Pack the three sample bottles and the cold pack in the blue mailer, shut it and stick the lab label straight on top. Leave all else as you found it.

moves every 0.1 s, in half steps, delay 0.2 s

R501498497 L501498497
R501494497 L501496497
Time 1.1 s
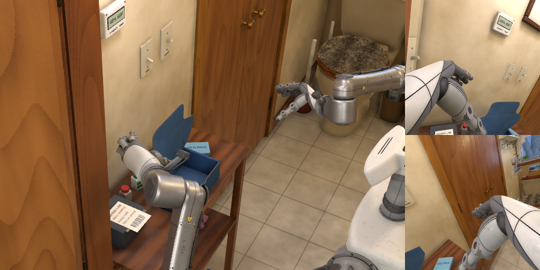C539 R576791656420556520512483598104t509490633i525612635m507613635r489613631e688771661 L479768565522552583587528460104t509510633i525388635m507387635r489387631e500823462

R502488499e496492502 L501488497e501490502
R502476499e498480501 L501476497e501478502
R503464497e497470503 L503464497e501466502
R503454497e497464503 L503454497e499458503
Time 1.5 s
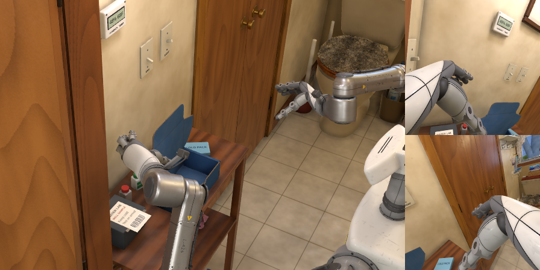C539 R575790656420556520512483598104t509490633i525612635m507613635r489613631e688771661 L479766565522552582587528460104t509510633i525388635m507387635r489387631e500822462

R501446497e496458502 L501444497e497450503
R502450499e496462502 L502450499e497454503
R502454499e497464503 L502456499e499458503
R502454499e497462503 L501456497e501458502
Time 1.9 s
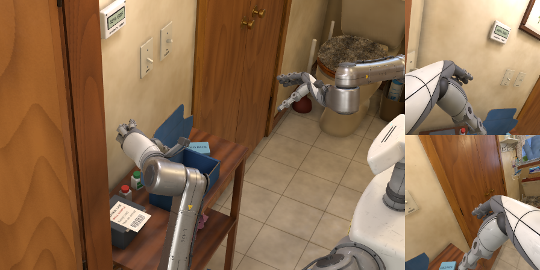C539 R575780655420556520512483598104t509490633i525612635m507613635r489613631e688762660 L479757564522552583587528460104t509510633i525388635m507387635r489387631e500813463

R501452497e495460504 L501452497e501456502
R501452497e495460504 L501452497e501456502
R501454497e495458504 L501454497e500456500
R502454499e496458502 L501454497e500456500
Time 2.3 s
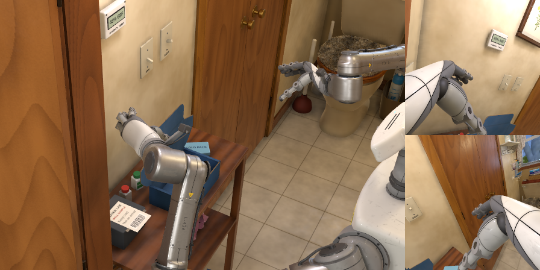C539 R575771656420556520512483598104t509490633i525612635m507613635r489613631e688753660 L479748565522552582587528460104t509510633i525388635m507387635r489387631e500804463

R503452497e496460502 L501452497e501456502
R503452497e497460503 L503452497e501456502
R501450497e495458504 L503450497e501454502
R502452499e495458504 L501454497e501456502
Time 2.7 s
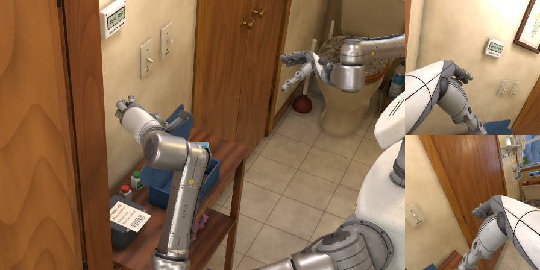C539 R576762656420556520512483598104t509490633i525612635m507613635r489613631e688744660 L479738565522552583587528460104t509510633i525388635m507387635r489387631e500795463

R502450499e496458502 L501452497e501454502
R501454497e496460502 L501454497e500456500
R503456497e494464502 L503454497e499458503
R503460497e495466504 L501460497e501462502
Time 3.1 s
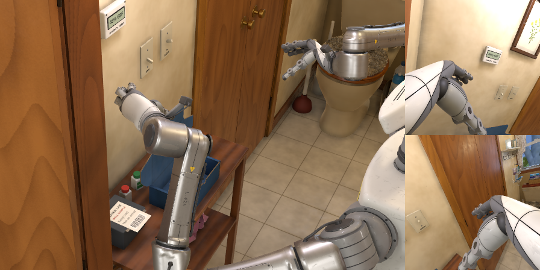C539 R575751656420556520512483598104t509490633i525612635m507613635r489613631e688732660 L479727565522552582587528460104t509510633i525388635m507387635r489387631e500783463

R502460499e495464504 L501460497e503462501
R502464499e495462504 L501466497e504464498
R501474497e495474504 L503474497e502474499
R503486497 L503486497e501488502
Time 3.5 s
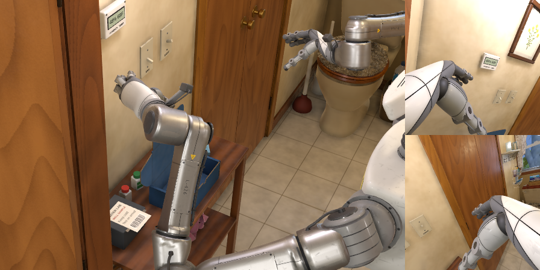C539 R575744656420556520512483598104t509490633i525612635m507613635r489613631e688725660 L479720565522552583587528460104t509510633i525388635m507387635r489387631e500776463

Le500498504
hold
hold
hold
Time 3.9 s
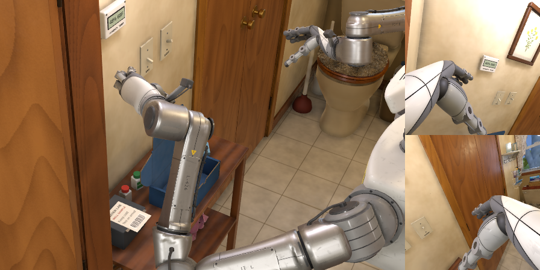C539 R575742656420556520512483598104t509490633i525612635m507613635r489613631e689721660 L479718564522552582587528460104t509510633i525388635m507387635r489387631e500773462

B501498501
B507491503
B517479508
B527467513
L499502518 B533460516
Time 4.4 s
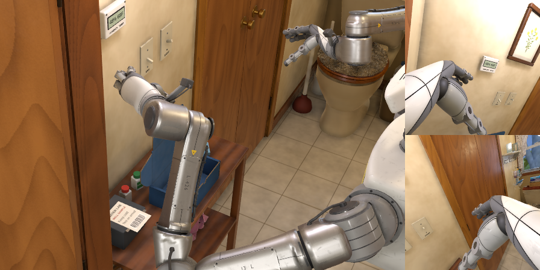C539 R575741657419556520512483598104t509490633i525612635m507613635r489613631e688721662 L479718565521552583587528460104t509510633i525388635m507387635r489387631e500773464

B535457516
B532461515
B525469512
B515482508
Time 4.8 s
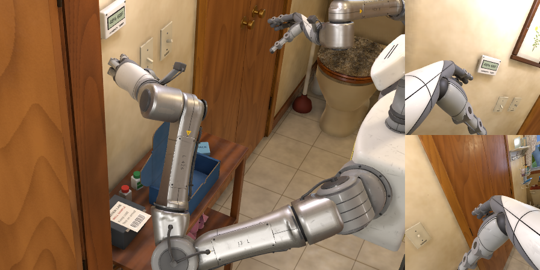C539 R565742677419556516508484598104t509490633i525612635m507613635r489613631e679721683 L473719582518553583589527464104t509510633i525388635m507387635r489387631e500773478

hold
hold
hold
hold
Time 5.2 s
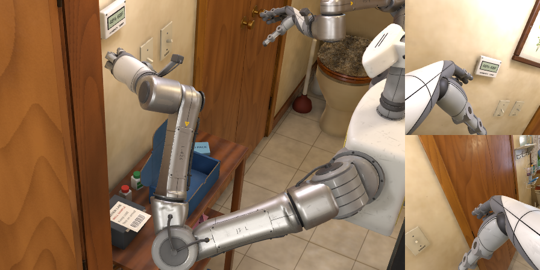C539 R561742683418556514506483598104t509490633i525612635m507613635r489613631e673721695 L471718586516552584590528466104t509510633i525388635m507387635r489387631e499773484

hold
hold
hold
hold
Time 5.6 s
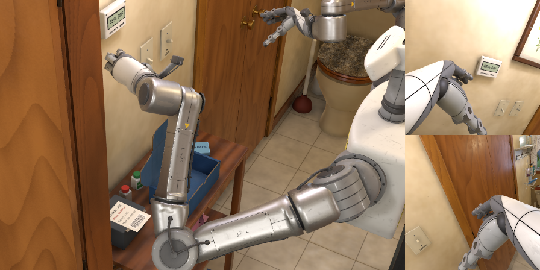C539 R561742683418556514506483598104t509490633i525612635m507613635r489613631e673721695 L471718585516552584590528466104t509510633i525388635m507387635r489387631e499773485

hold
hold
R492502506485490495500t500501500i500499500m500499500r500499500 L504520500494508511500t500499500i500501500m500501500r500501500
R481506512468480489500t501504501i500495501m500495500r500495500 L505544502488516524500t501495501i500505501m500505500r500505500
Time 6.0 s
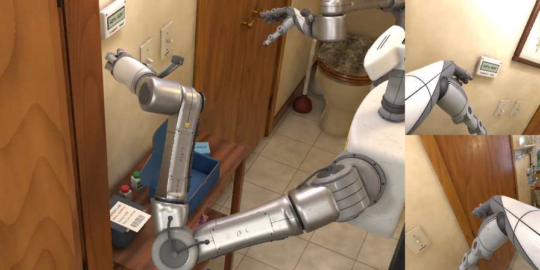C539 R561741682418556514506483598104t509490633i525612635m507613635r489613631e674721695 L471718585516552584590528466104t509510633i525388635m507387635r489387631e499773485

R477506514456474488500t501508501i500492501m500492500r500492500 L507562501484524535500t501492501i500508501m500508500r500508500
R477506512452472489500t502510500i500491500m500490500r500490500 L510568503482526540500t502491500i500510500m500510500r500510500
R477508514450470494500t502510500i500490500m500489500r500490500 L510574504479528543500t502490500i500510500m500511500r500510500
R476512516449470497500t502509500i500491499m500489500r500489500 L509576507477528544500t502490500i500509500m500511500r500511500
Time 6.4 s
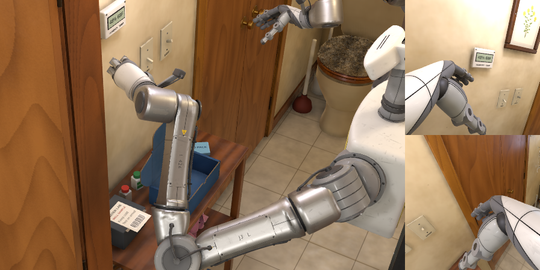C539 R557743684422562490492506599093t510496634i525605636m506606635r489606631e679715691 L472728586515562577578540452093t510503634i525395636m506394635r489393631e501776481

R478512520448472500500t502509500i500490500m500489500r500489500 L509574507477528544500t502490500i500510500m500511500r500511500
R478514520447474502500t500502500i500501500m500499500r500495500 L508574510477526544500t502490500i500510500m500511500r500511500
R477518518446474505500t500509500i500497500m500498500r500495500 L507574512474526543500t501496500i500503500m500505500r500505500
R477522514444476506500t500501500i500499500m500498500r500499500 L503574514474526541500t501497500i500503500m500504500r500504500
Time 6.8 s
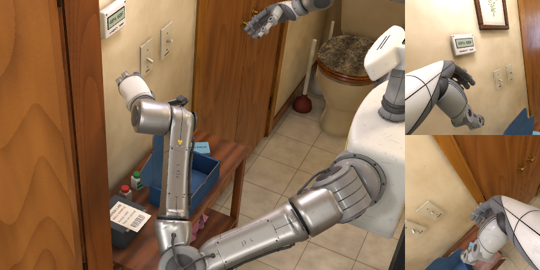C539 R552746685430554453473541587068t512508634i525593636m506592635r489593631e682713689 L474744587507577563552551432067t512491634i525408636m506408635r489407631e503778476

R479524511445478507500t501503500i500496500m500495500r500497500 L500572515473528539500t500499500m500501500
R478524509445480507500i500499500m500499500 L496574517472530537500t500491499i500506499m500503499
R479524506445484507500t501513499i500493500m500498500 L491570515471534534500t500499500i500501500m500501500
R477526503445486507500t500501500i500499500 L486572514470536532500t500495500i500503500m500502500
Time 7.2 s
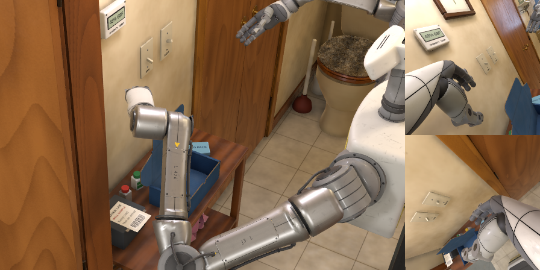C539 R547750688440523424458572555063t512511634i525591636m506590635r489589631e673740698 L473762590492589545519546413055t513485634i525413636m506413635r489413631e503776474

R478526500444490510500t500501500i500499500 L483568511471538529500t500502500i500499500m500500501
R478528500444492510500t499495500i500501500m500499500 L480568510473540524500
R480528499444494510500i500499500 L476566510473544520500m500499500
R480528498444494510500t500499500 L473564509473546520500
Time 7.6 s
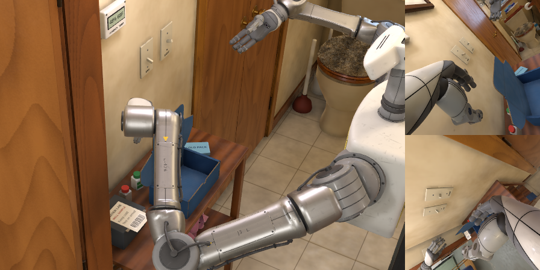C539 R543754689446492417450583524058t513515634i525589636m506589635r489589631e666756699 L470776593484594531490530405052t513483634i525415635m506414636r489413631e501773478

R479526496441496509500 L473562507475548517500
R478526494443498508500 L472558505477548514500
R480526493442500506500 L474548504481542508500
R479524491442502506500 L479536502484534504500
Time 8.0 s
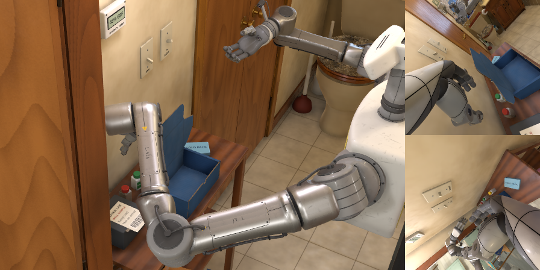C539 R539758689450455426445582487059t513514634i525588636m506589635r489589631e658776695 L464790594480596519456509411054t513484634i525414635m506414635r489413631e497768487

R479522491441504505500 L489520500491520504500
R480522489441504505500 L497506497496508502500
R481522486442504502500
R479520487442504502500
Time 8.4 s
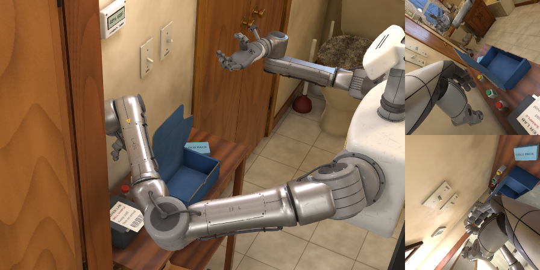C539 R534763690452427451441568456058t513514634i525588636m506589635r489589631e653794687 L460797595481597515439500421054t513484634i525414635m506414635r489413631e495766497

R478518489442504500500e483564447
R479518487441506498500e486560445
R479518487441506494500e489558442
R481516486441506494500e488556438
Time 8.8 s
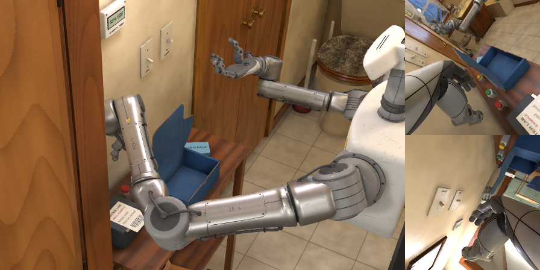C539 R530766689451414486439544434058t513514634i525588636m506589635r489589631e650809676 L460797595481597515439500421054t513484634i525414635m506414635r489413631e495766497

R481512486442504491500e488550438
R481512486443504489500e488544440
R482510488443504487500e488540444
R482510488444504484500
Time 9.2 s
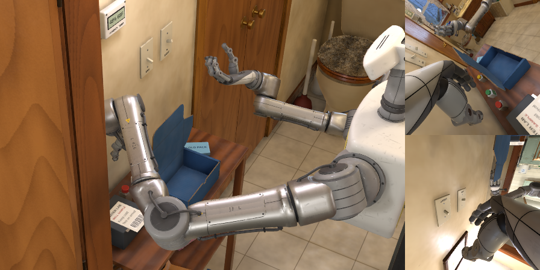C539 R525770688447419524439518423058t513514634i525588636m506589635r489589631e648820664 L460797595481597515439500421054t513484634i525414635m506414635r489413631e495766497

R482508488446502483500
R481508486445500481500
R481510486446500479500
R479510487446500474500
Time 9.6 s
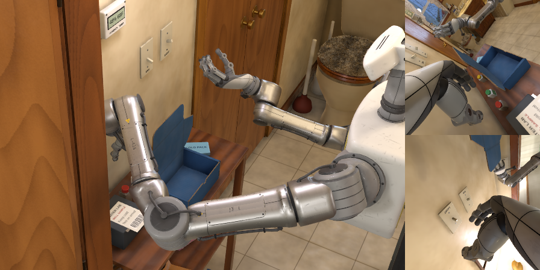C539 R521773688440441553437494422058t513514634i525588636m506589635r489589631e647827653 L460797595481597515439500421054t513484634i525414635m506414635r489413631e495766497

R478512488448498474500
R476518484447496472500
R473526481449494471500
R468530481452492468500
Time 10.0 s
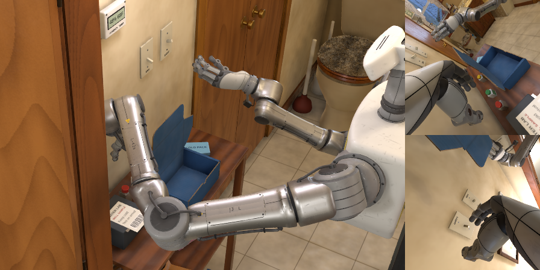C539 R515779685431481570435474429058t513514634i525588636m506589635r489589631e641830647 L460797595481597515439500421054t513484634i525414635m506414635r489413631e495766497

R466536479457490464500e463476537
R462540477458486461500
R461546473461482458500
R459548474465480456500
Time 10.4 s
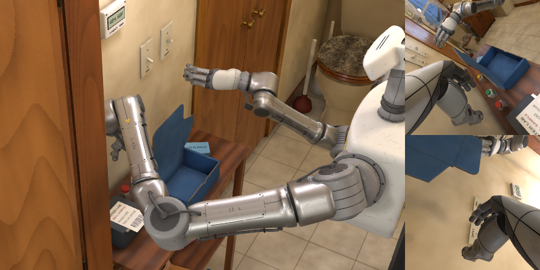C539 R508786682427516567432468433058t513514634i525588636m506589635r489589631e636828651 L460797595481597515439500421054t513484634i525414635m506414635r489413631e495766497

R458550472468478455500
R458550472470478454500e450434568
R461548473474476457500e445434557
R463546472475476460500
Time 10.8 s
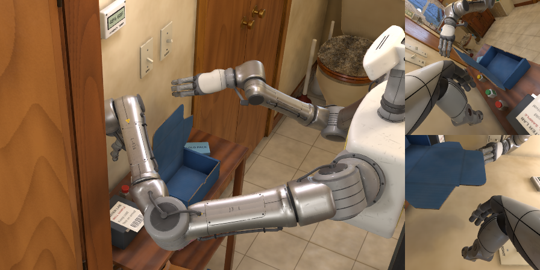C539 R499799675430552548432473431058t513514634i525588636m506589635r489589631e629818664 L460797595481597515439500421054t513484634i525414635m506414635r489413631e495766497

R466542471479478465500
R470538469481480469500
R473536470484482472500
R473538470486482476500
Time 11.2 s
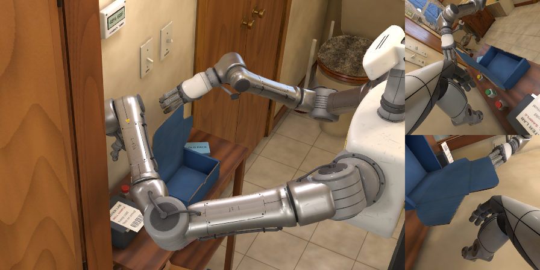C539 R491811668443578526438480424058t513514634i525588636m506589635r489589631e616804674 L460797595481597515439500421054t513484634i525414635m506414635r489413631e495766497

R474538468486480477500
R475540465487480479500
R475548460487474479500
R476556458485470480500
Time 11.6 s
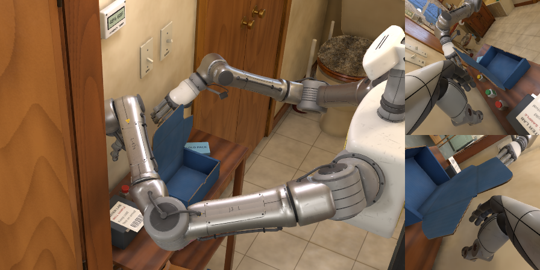C539 R486820661455589511445482418058t513514634i525588636m506589635r489589631e605797674 L460797595481597515439500421054t513484634i525414635m506414635r489413631e495766497

R483556457485468485500
R489552461485470491500
R496532476491480495500
hold
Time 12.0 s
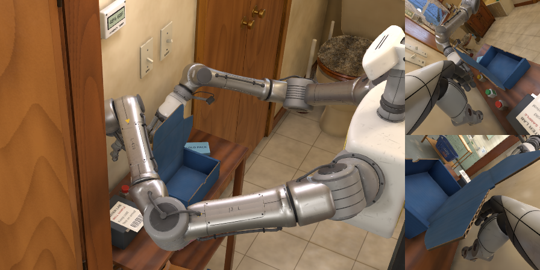C539 R482831652464593495460480411058t513514634i525588636m506589635r489589631e595794670 L460797595481597515439500421054t513484634i525414635m506414635r489413631e495766497

hold
hold
hold
hold
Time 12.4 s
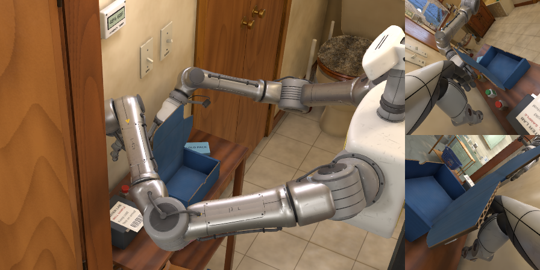C539 R482833650466594490465478409058t513514634i525588636m506589635r489589631e591793668 L460797595481597515439500421054t513484634i525414635m506414635r489413631e495766497

hold
R504496498 L504496500
hold
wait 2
R494500502492496507500
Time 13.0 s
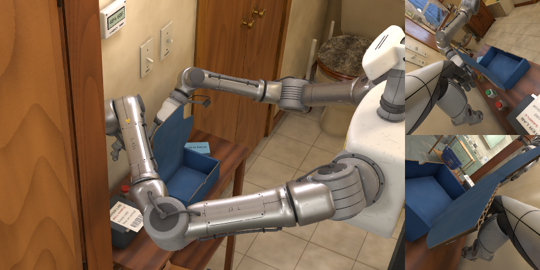C539 R482833650466594490465478409058t513514634i525588636m506589635r489589631e591793668 L460796595481597515439500421054t513484634i525414635m506414635r489413631e495766497

R489506505486492514500
R487522499485488517500
R489536489488486513500
R499542483497486503500
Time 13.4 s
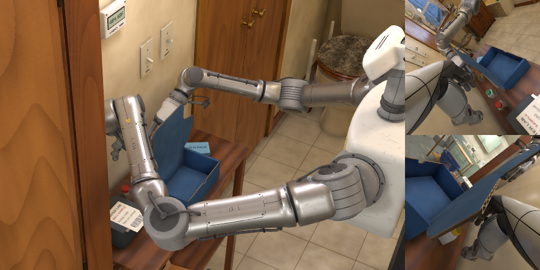C539 R480834651462591485469472409058t513514634i525588636m506589635r489589631e590793667 L460796595481597515439500421054t513484634i525414635m506414635r489413631e495766497

R511542480505486491500
R521536483511486485500
R525528488510486483500
R519514494508492488500
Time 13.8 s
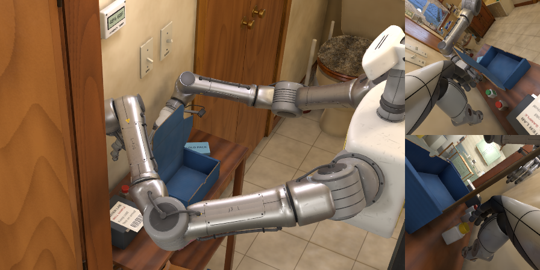C539 R479842648461589478479468408058t513514634i525588636m506589635r489589631e585793662 L460797595481597515439500421054t513484634i525414635m506414635r489413631e495766497

hold
hold
hold
hold
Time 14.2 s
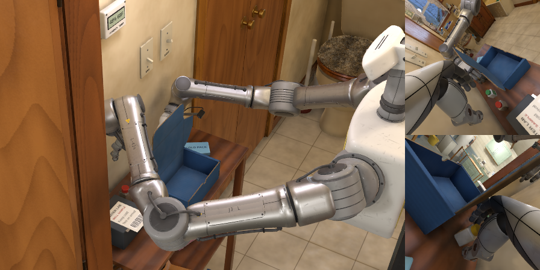C539 R483847646470593481482475405058t513514634i525588636m506589635r489589631e583792660 L460796595481597515439500421054t513484634i525414635m506414635r489413631e495766497

hold
R503498497
hold
hold
R504496498
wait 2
Rt501503500i500497500m500496500r500496500
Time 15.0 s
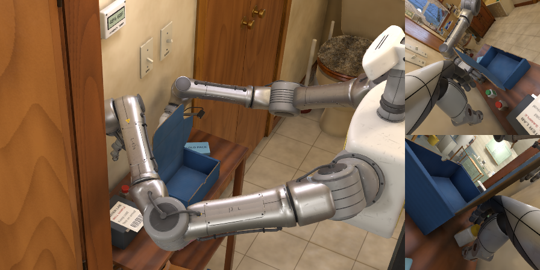C539 R483847646470593481482475405058t513514634i525588636m506589635r489589631e583792660 L460796595481597515439500421054t513484634i525414635m506414635r489413631e495766497

Rt501507500i500493500m500493500r500493500
Rt502510500i500490500m500490500r500490500
Rt502511500i500489500m500489500r500490500
Rt502510500i500489500m500489500r500489500
Rt501509501i500494500m500495500r500495500
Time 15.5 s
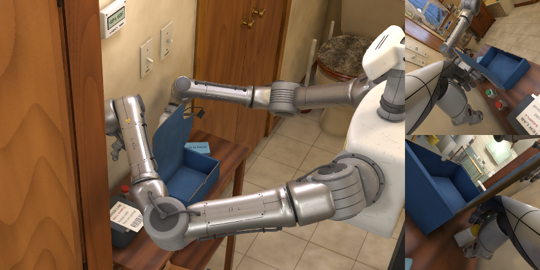C539 R483847646470593481482475405046t514520634i525582636m506582635r489582631e583792660 L460796595481597515439500421054t513484634i525414635m506414635r489413631e495766497

Rt500497500i500501500m500495500r500495500
Rt500501499i500497499m500499499r500495500
Rt500506498i499493498m500498499
R504498498t500506499i500495499m500500499
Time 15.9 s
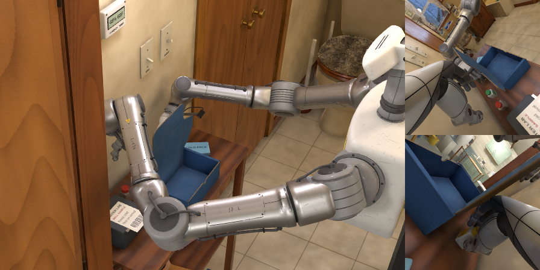C539 R483846646470593481482475405030t515527635i525575636m506573636r489573631e583792661 L460796595481597515439500421054t513484634i525414635m506414635r489413631e495766497

R505486507498502501500t500504499
R504468520494510502500t500505499m500499500
R506440536492516506500t500505499i499496499
R512418551490522508500t500506499r500499500
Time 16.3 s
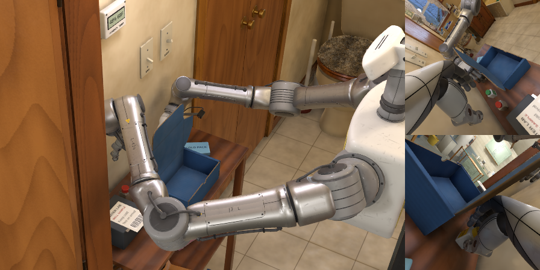C539 R483846646470593480482474405029t515527634i525572635m506572635r489568632e583792661 L460797595481597515439500421054t513484634i525414635m506414635r489413631e495766497

R525402555490522508500t500506499
R535396553490518508500t500508498i500495499m500499499
R544394545493512509500t500509498
R550392538495508509500t500509498m500498499
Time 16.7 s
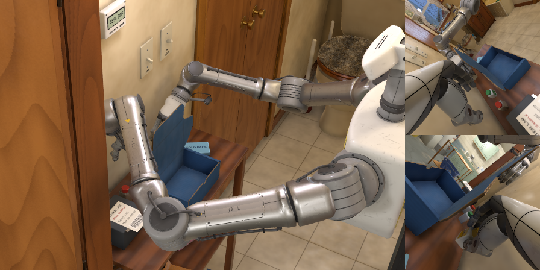C539 R484831656463591480470468410028t515527634i525572635m506571635r489568632e592793669 L460796595481597515439500421054t513484634i525414635m506414635r489413631e495766497

R558394526497504508500t500510498i499493498m500496499r500497499e553480545
R564400515499502507500t500510498
R571418499t500510498
R575440482501500502500t500511498i499494499
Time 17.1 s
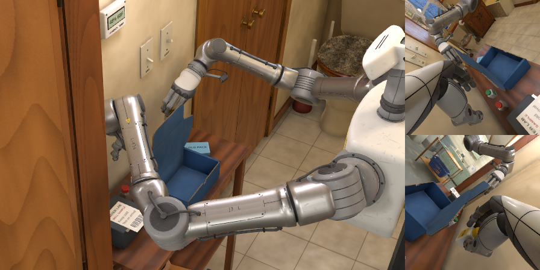C539 R494809664456588480466463413027t515528634i525571635m506571635r489568632e605791679 L460796595481597515439500421054t513484634i525414635m506414635r489413631e495766497

R573466462500498500500t500511498m500498500
R568494440501496497500t500511498
R554522422t500511497
R533542411502498495500t500511497
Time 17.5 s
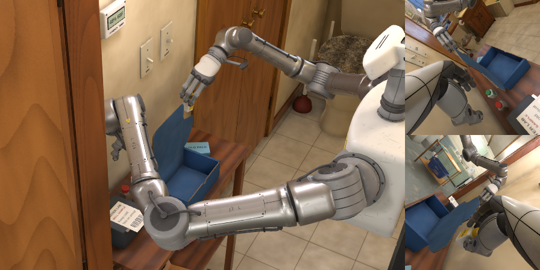C539 R508796661454587481466463413027t515528634i525571635m506570635r489567631e618790685 L460796595481597515439500421054t513484634i525414635m506414635r489413631e495766497

R508554404503498492500t500510498m500497499
R491562398503498492500t500510498
R479566396503498492500t500510498
R475568396503500492500t500511497
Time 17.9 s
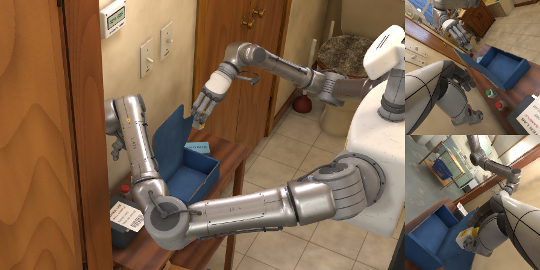C539 R515804644458589482466466412027t515528634i525571635m506571635r489567631e624797682 L460796595481597515439500421054t513484634i525414635m506414635r489413631e495766497

R474568398503500492500t500511497
R474568400504500494500t500511498
R476560410504502494500t500510498
R481546428505502496500t500511498
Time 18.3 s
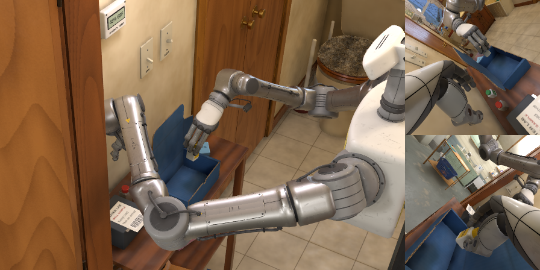C539 R510818623463592484465470411026t515528634i525571635m506570635r489567631e616805673 L460797595481597515439500421054t513484634i525414635m506414635r489413631e495766497

R488528455t500511498r500499500
R496512480502500499500t500511498
Rt499511498
Rt499511497r500498499
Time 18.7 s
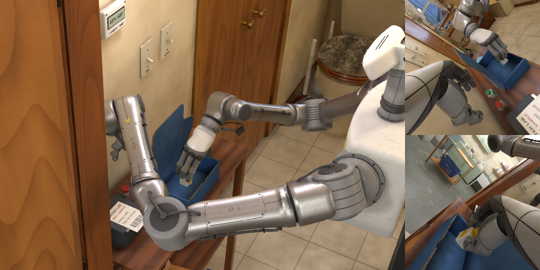C539 R506828609466593487463474411026t515528634i525571635m506570635r489567631e610810665 L460797595481597515439500421054t513484634i525414635m506414635r489413631e495766497

Rt499511497
Rt499511497
Rt499510498r500499500
R501498502t499510498
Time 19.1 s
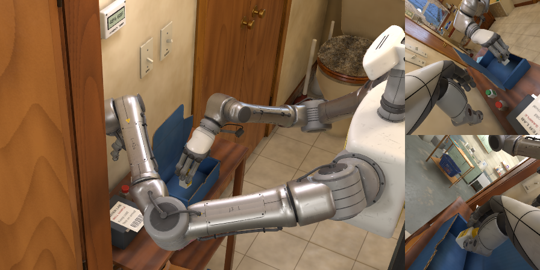C539 R506829608467593487463474411026t515528634i525571635m506570635r489567631e609810664 L460796595481597515439500421054t513484634i525414635m506414635r489413631e495766497

Rt499511498
Rt499511497
Rt499511497
Rt499511497r500498499
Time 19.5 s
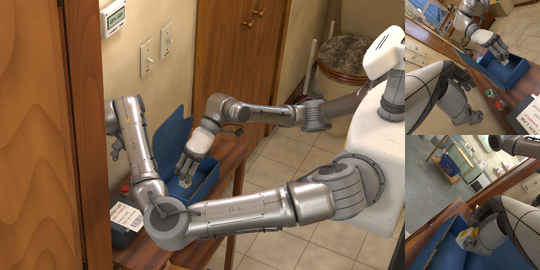C539 R506829608467593487463474411027t515528634i525571635m506570635r489567631e609810664 L460796595481597515439500421054t513484634i525414635m506414635r489413631e495766497

R504502498t499510498
R504520500t499510498
R506542500t499510498r500499500
R506552500t499511498
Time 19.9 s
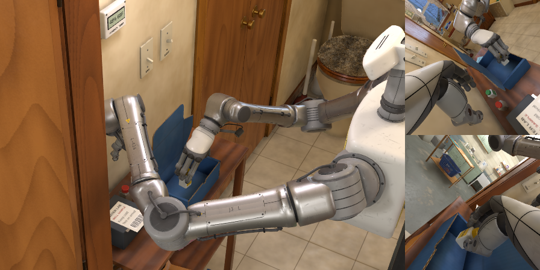C539 R506830608467593487463474411027t515528634i525571635m506570635r489567631e610811664 L460796595481597515439500421054t513484634i525414635m506414635r489413631e495766497

R504550498t499511497e510520481
R502542499t499511497
R502536499t499511497
R504526498t499510498
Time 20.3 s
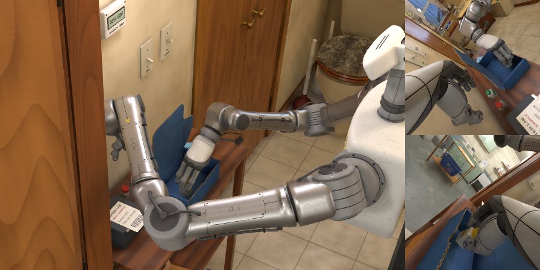C539 R506839608467593487463474411026t515528634i525571635m506570635r489567631e612814662 L460796595481597515439500421054t513484634i525414635m506414635r489413631e495766497

R506520498t499510498
R506510498t499510498
Rt499511498
Rt498511498
